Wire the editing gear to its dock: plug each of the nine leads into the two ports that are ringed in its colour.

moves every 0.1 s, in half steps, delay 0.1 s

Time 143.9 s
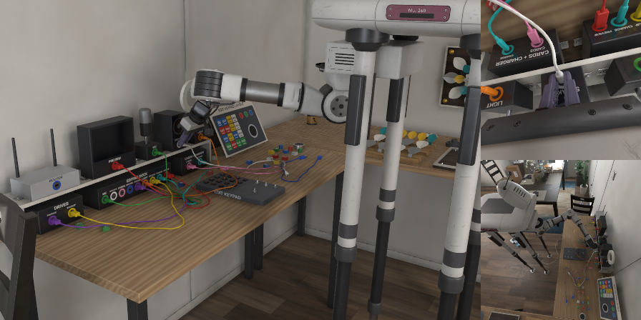C518 R448638721453583530445500416011e483566617

hold
R485498510
R495498503502500503512e501494497
R497498502e501494497
Re500498500
hold
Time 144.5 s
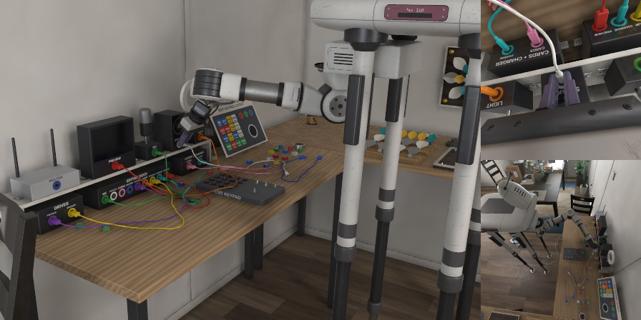C518 R447638721452582531445500416022e483565616

hold
hold
R502498499
R510484493
R520464487
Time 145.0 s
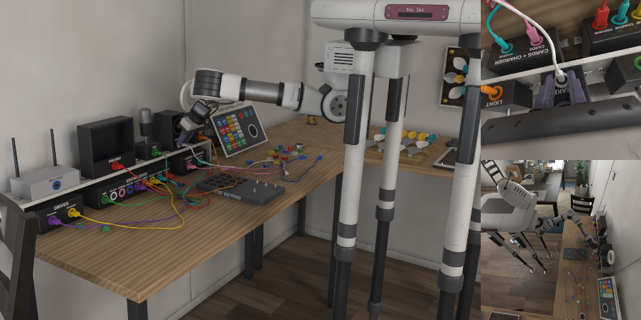C518 R448637721452582531445500416023e483565616

R534444479500502500500e506460469
R542436477500506500500e509452463
R555448485502524499500e509464456
R560470496500542500503e507482452
R561494505500556500500e505494461
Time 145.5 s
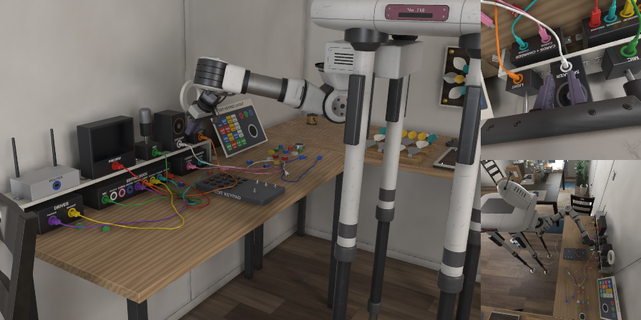C518 R460625717457582539432500426023e485556606

R558508512500560500500
R558514514502562499500
R558514514502562499500
R557514513500562500500
R558514512500562500500e497524492
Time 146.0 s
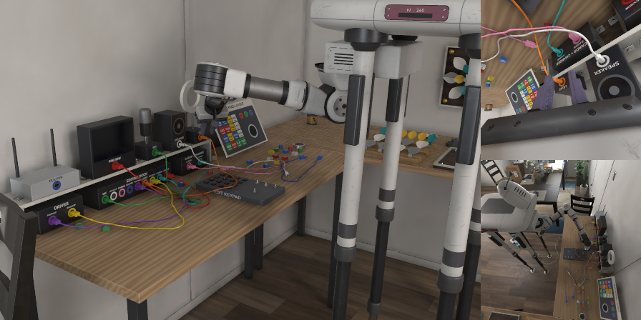C518 R475628720484582555404500472026e485560599

R558512512500562500500
R559510509500562500503
R559508506500562500500
R561508505500564500500
R561506505500564500500e494548521
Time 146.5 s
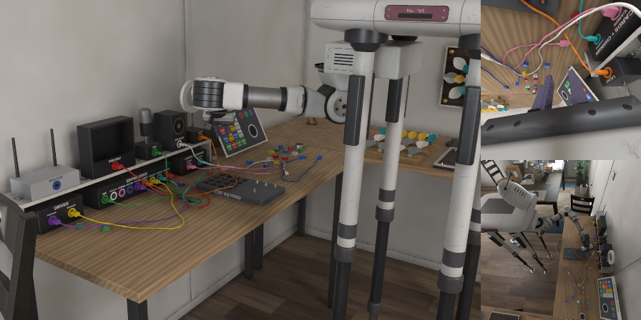C518 R492630722519582554405500532029e484572600

R561504505501562502500e494538531
R560502503501562502500e496532534
R560502501500562500500e497534543
R559502499500562500500e498524547
R559502499500562500500e499522553
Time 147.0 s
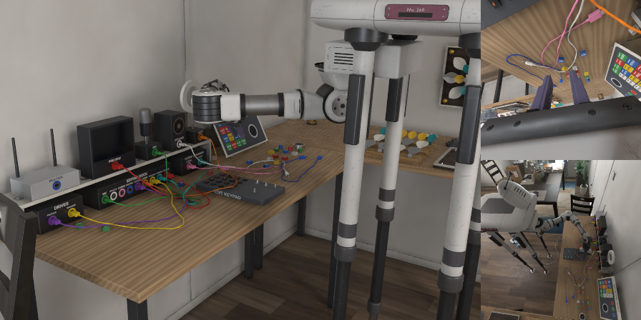C518 R506631723542582539432500574029e483580609

R559500499500562500500e501520559
R558498497500562500500e503510565
R558500497500562500500e505506562
R555502497500562500500e508502569
R554504498500562500500
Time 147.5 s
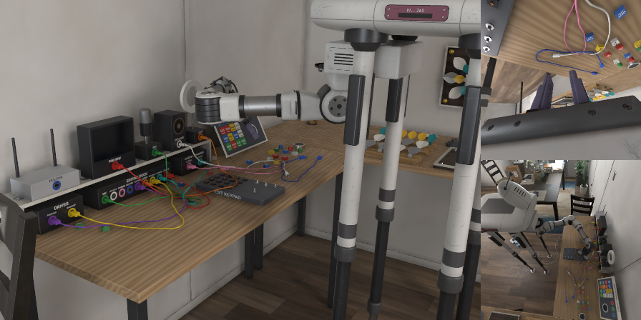C518 R523631722557582507487500599029e484583626

R551506497500562500500
R549510498500562500500e518504574
R546514501500560500500e521498575
R543520503500560500500
R541526504500562500500
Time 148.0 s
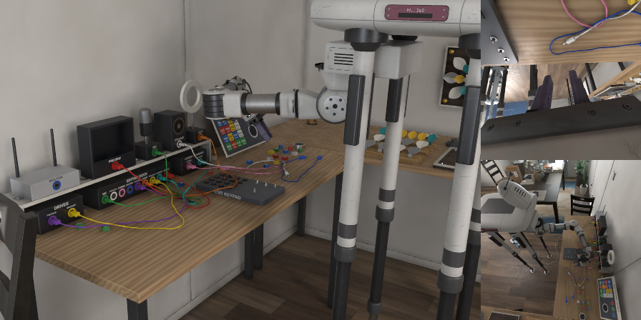C518 R535634722553582476542500591029e489584645

R538532506500562500500e536506579
R536536507500562500500
R532540508501560502500
R532544508501560502500e545508571
R529544512500562500500e548486569
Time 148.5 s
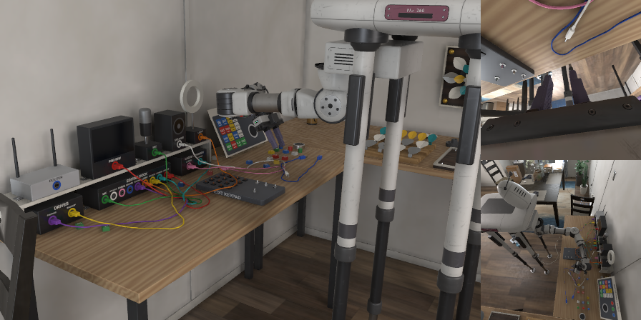C518 R544645724532582452583500555029e499587664

R528542513500562500500e552484567
R527540511500556500500e548496554
R524536511500548500500e543506543
R516526509500536500500
R512516507503524501500
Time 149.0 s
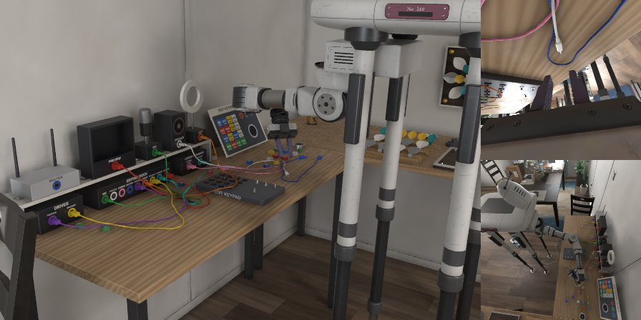C518 R549653727510582443598500518029e511586678

R507510503503512501500
R503504501500504500500
hold
hold
R503516491500494500497
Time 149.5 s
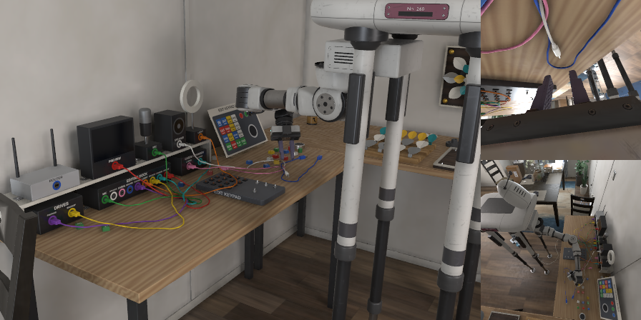C518 R550654727507582443599500512029e512587679

R506536479500490500500
R506550477500488500500
R506554479502490499497e489524488
R504550488500494500500
R501542497
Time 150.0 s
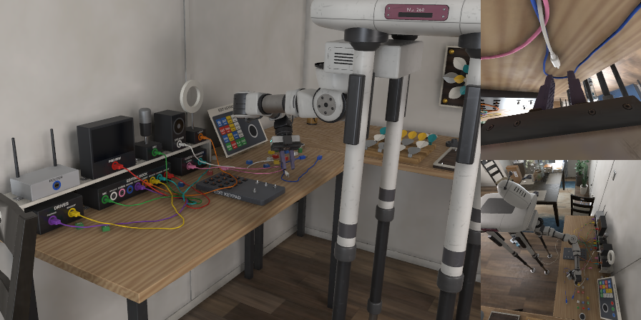C518 R551666722512582444598500520023e510593676

R497526509
R495514518
R493506522
R492506520
R494506513
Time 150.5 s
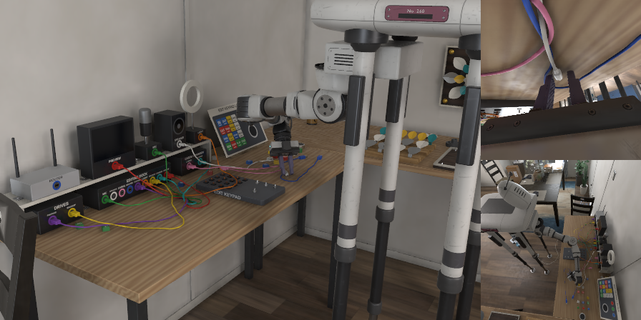C518 R550669726512581443598500521023e514595678

R497506507503500501477
hold
hold
hold
hold
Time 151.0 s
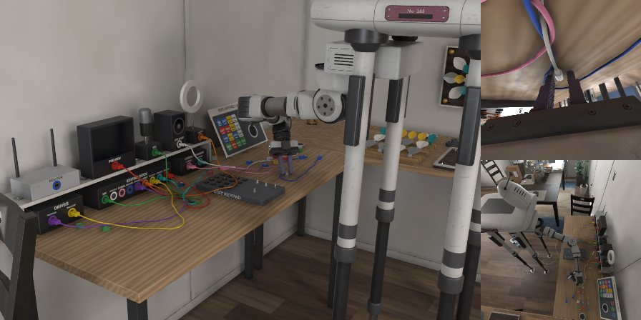C518 R550669727512582444598500521011e514595679

hold
hold
R497504499500500500500
hold
hold
R497504499500500500510
R497504499500500500507
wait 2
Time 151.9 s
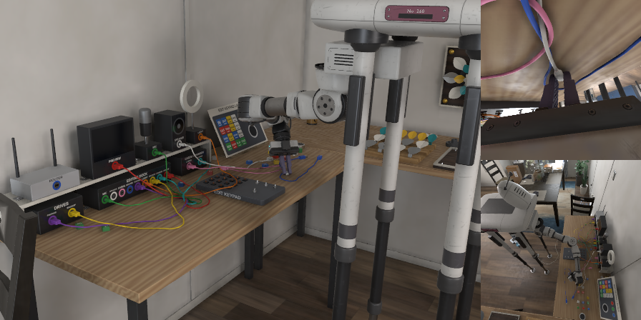C518 R550669727512582444598499521020e514595679

R494504502
R496502505
R497504509
R496504512
R498506511503500501482
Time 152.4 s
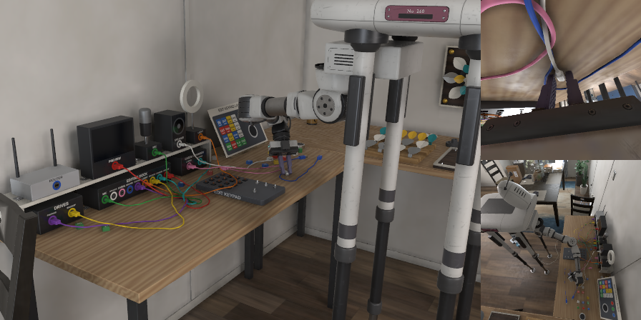C518 R550669728512581443598500521018e515595680

hold
hold
hold
hold
hold
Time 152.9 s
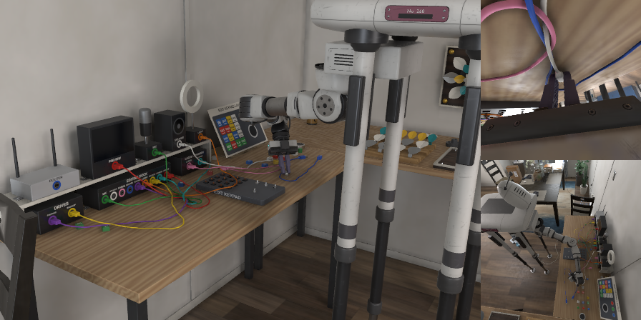C518 R549669729512582444598500521011e515595680

R501484502
R504460502500496500500e492474498
R513430506500484500500e485462496
R527414508500468500500e479464487
R539414512500452500500e475472481
R546418515500442500500e474474479
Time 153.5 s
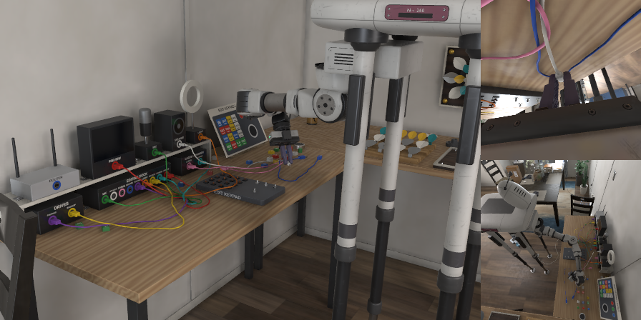C518 R553655730520582447593500536011e511588677

R546420515499440498500e471474474
R545414513499438498500e468470471
R542410513499438498500e467462469
R538404511500438500500
R535398506499438498500
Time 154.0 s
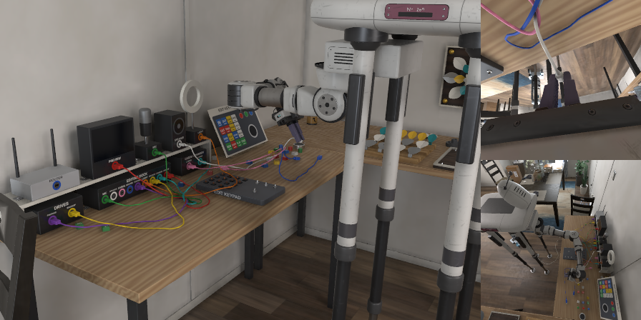C518 R566631734547582468557500582011e503579670

R529392500499438498500e464446450
R516400484499438498500e458442434
R499410467500438500500e453442416
R473430438500440500500e446452382
R453446416499442498500e445452349
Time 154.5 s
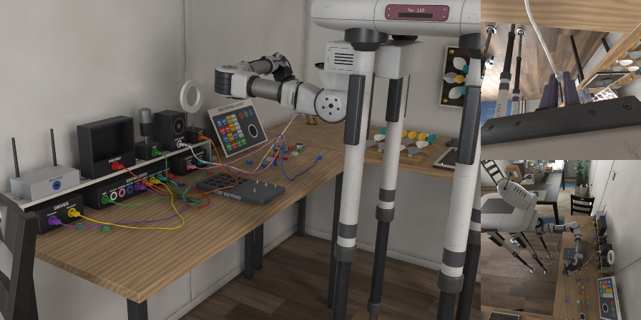C518 R569608729557582495510499599011e491565649

R438468397499446498500e454468331
R431482390499452498500e469482321
R426494386499458498500e487492314
R422500386499460498500e507500315
R417504390498460501500e525506317
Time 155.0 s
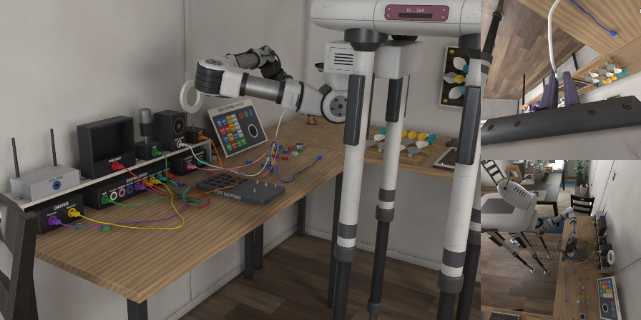C518 R552602702554582520466499594011e485560602

R410508394498462501500e543514322
R403510399500464500500e559520333
R400510401500464500500e571528344
R395512404498464501500e579526366
R391516409498466501500e580526389
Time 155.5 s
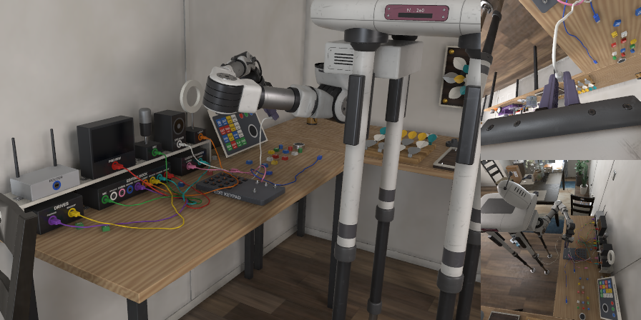C518 R529603675544581538436499577011e501565560

R386518415498468501500e574528410
R382520417500468500500e569526427
R382520417499466498500e564518441
R382520417498466501500e555516453
R378522422498464501500e543514467
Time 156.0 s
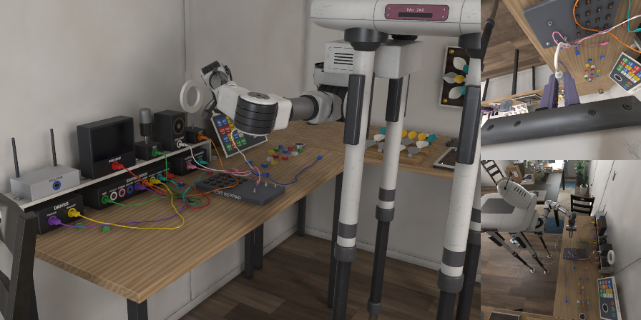C518 R496609651530581550414500552011e518572541

R376524429498464501500e529510478
R372530439498460501500e512512492
R369534448498458501500e500508500
R364538458500456500500e488506508
R361540468500454500500
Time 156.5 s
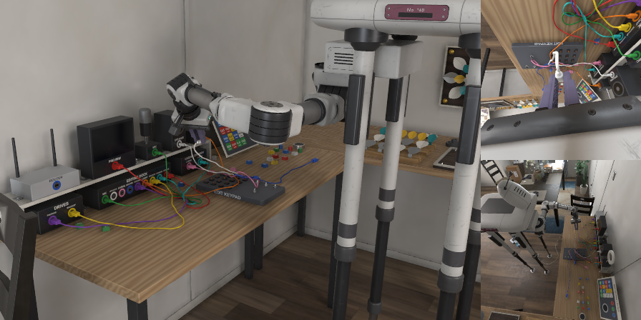C518 R463616635511582557402501518011e521574539

R360544481498450501500
R361548490498448501500e458508531
R365550496498444501500e459500532
R374554498498440501500e460498534
R395556501499438503500e468498528
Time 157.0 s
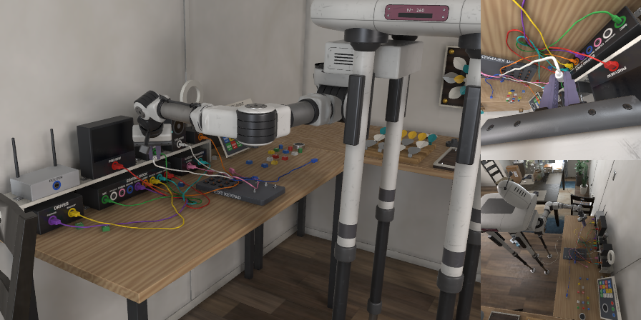C518 R432627632488582556403501477011e511577547

R414554504499438503500
R439550509500438500500
R456552513500438500500e474464529
R467556515498442501500e472468533
R471558517498452501500e470486537
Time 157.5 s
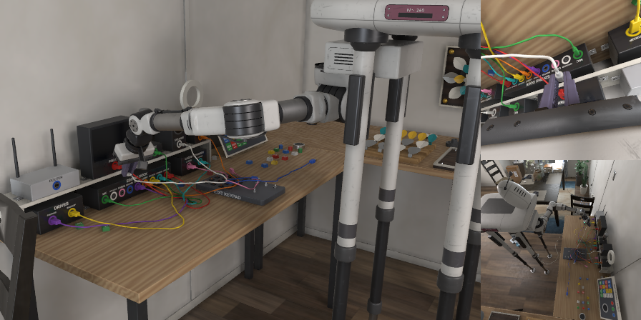C518 R413642633458582538433500426011e505572554

R473560518500468500500e470510537
R476564518500484500500e473524535
R487558521e477530527
R498550523
R507538522
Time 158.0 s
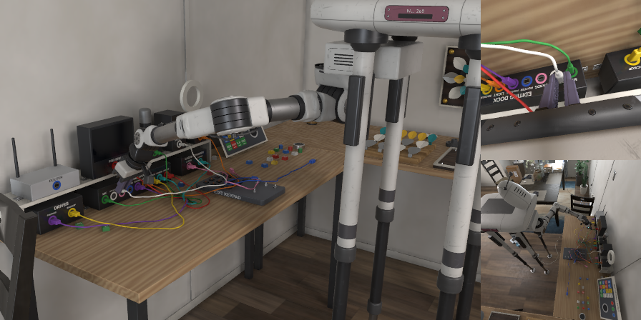C518 R408657638452582532445500417011e498577562

R511530519
R509516513
hold
hold
hold
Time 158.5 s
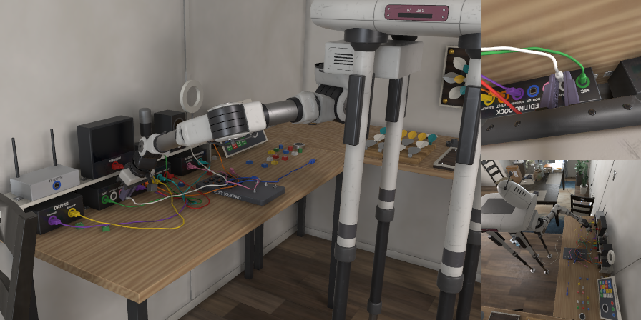C518 R410661641452582532445500417011e498580563

hold
R489504505
R479508509
R477508513e485504524
R482502512
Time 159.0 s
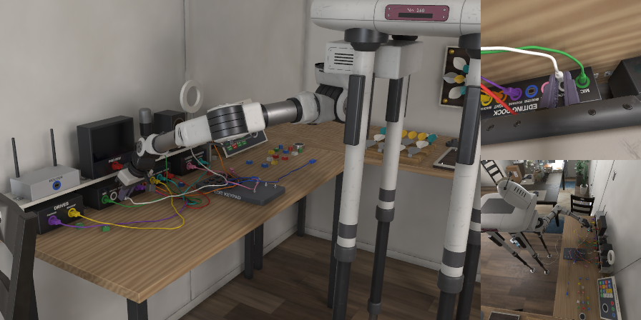C518 R407662642452582532445500417011e496581566

R483498511
R483500511501500502500
R480502513
R478502514501500502500
R472502519502500503500
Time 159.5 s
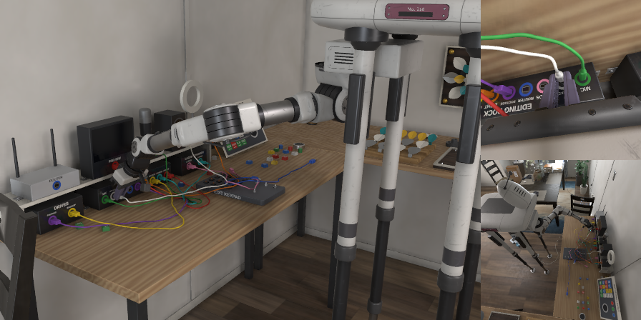C518 R404662644452582532445500417011e494582570

R472504516502498503500
R474500515
hold
R484498508502500503500
hold
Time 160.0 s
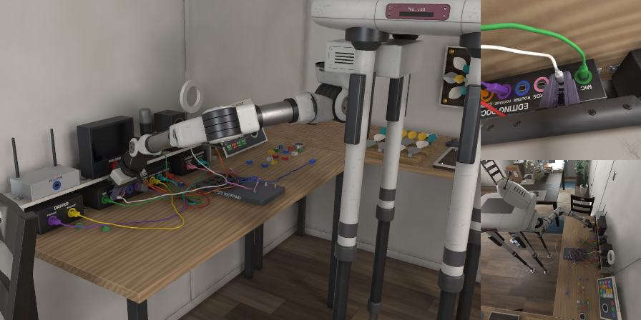C518 R401663646452582532445500417011e493583572

hold
R479498512
R477498513
R476498514
hold
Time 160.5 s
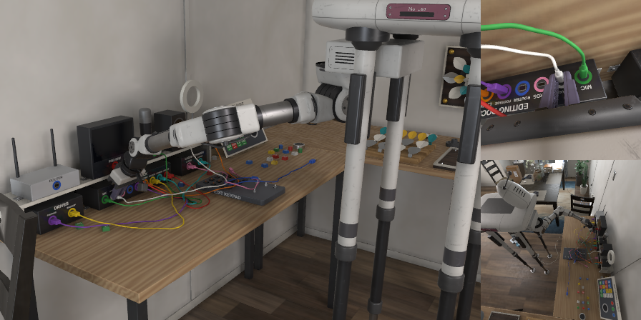C518 R401663646452582532445500417011e493584572

hold
R486498507501500502500
R496498501500500500512
R497498499
Re496490505
hold
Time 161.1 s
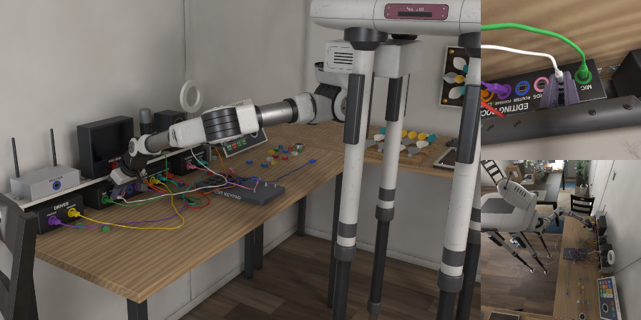C518 R402663646452582532444500417021e493583572

hold
hold
R496496498
R508486490
R522472483
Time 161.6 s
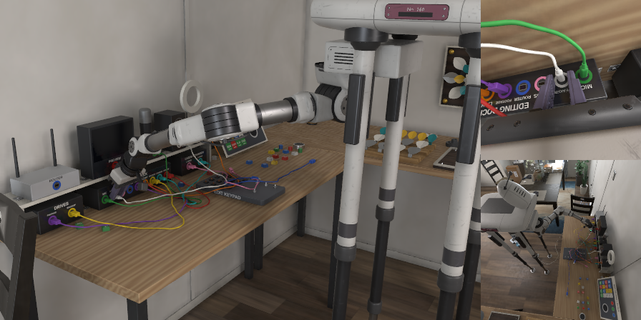C518 R402662645452582532445500417023e493581571

R537456473
R548444468
R557428462e540440442
R564416459e552430437
R573406461500504500500e558426440
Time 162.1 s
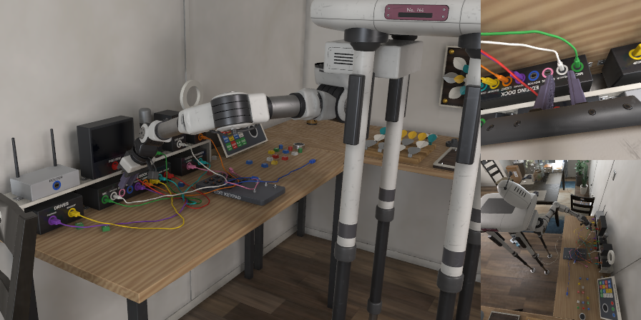C518 R415646637452582532445500417023e503569557

R578406472500512500503
R586434510499530498500
R591468550501548497505
R592490573502558499500e508514490
R591494579502560499505e499520496
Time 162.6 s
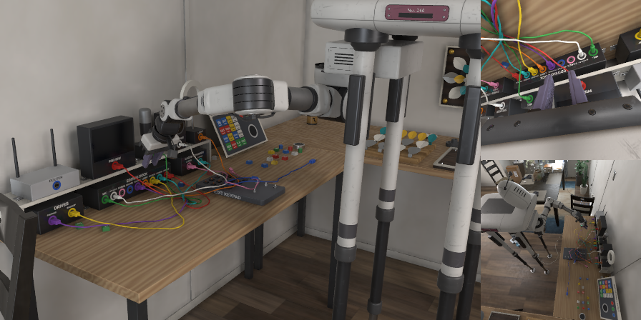C518 R439632644466582546420500440030e513561548

R590494577500560500500e491524504
R590496577500560500500e486530507
R590498574500560500500e480536513
R592498573502560499500e476534518
R591498572502560499500e470534527
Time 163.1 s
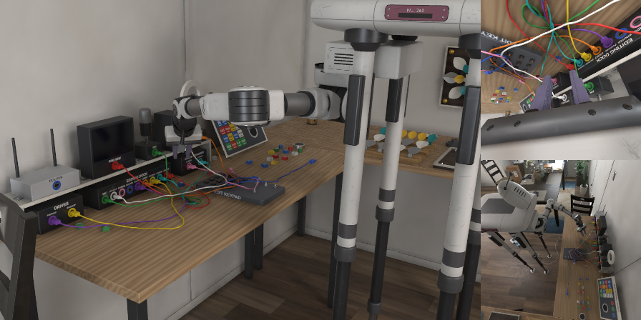C518 R462631663494582557401500490030e509568550

R591500572500560500500e464532536
R590504570500560500500e459530547
R589508568500558500500e456528556
R589514568500558500500e453530563
R590520567500558500500e455534569
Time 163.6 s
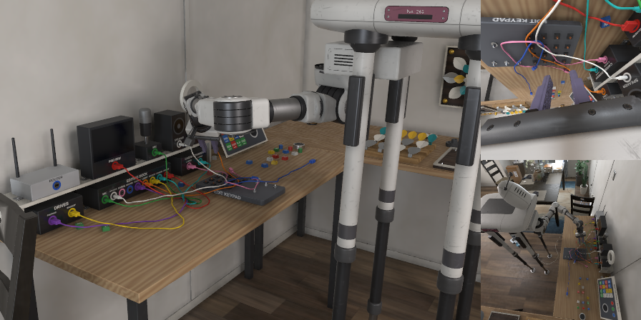C518 R486633681524582552409500542030e498575563

R589530565500558500500e453534582
R588536564500558500500e456536589
R588544564500560500500e459538597
R585548563502558499500e465534605
R578554556500552500500
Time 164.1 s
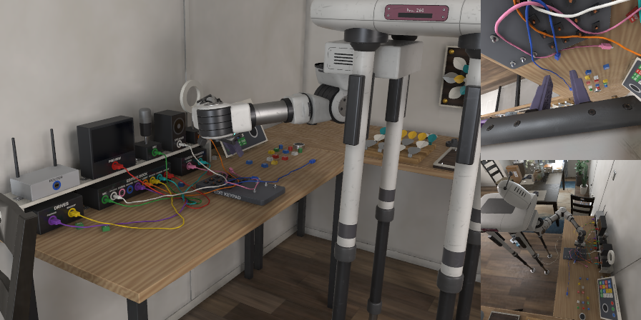C518 R506642696545582535439500579030e487585586

R567548547500544500500
R549536534500534500500
R532524522500522500500
R515512512500510500500
hold
